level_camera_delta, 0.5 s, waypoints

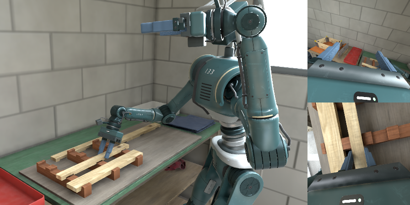R -210 564 1152, -28 88 -40, -81 1 58, 33. L 6 0 661, -93 12 35, 36 5 93, 110. Base. Camera 637, 1 26 97, 100 -4 0

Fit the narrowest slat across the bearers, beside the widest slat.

R500519500500500501486 L500500501 B500501500
